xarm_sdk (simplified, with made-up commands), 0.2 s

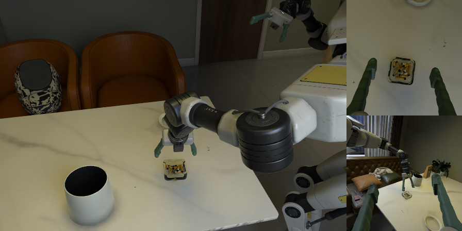R 422 -55 1209, 3 100 -7, 94 -1 34, 124. L 541 441 867, 29 -37 -88, -79 -61 0, 124. Camera 96 1149 1608, 44 -69 -57, -84 -54 0
right.set_servo_cartesian([421.6, -55.2, 1208.7, 101.5, -69.5, 167.3])
right.set_gripper_position(850)
left.set_servo_cartesian([540.5, 440.7, 866.7, 180.0, -28.1, -52.4])
left.set_gripper_position(847)

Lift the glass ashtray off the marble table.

right.set_servo_cartesian([421.3, -55.0, 1208.8, 101.5, -69.5, 167.3])
left.set_servo_cartesian([543.0, 438.7, 850.7, 179.9, -28.1, -52.3])
left.set_gripper_position(764)
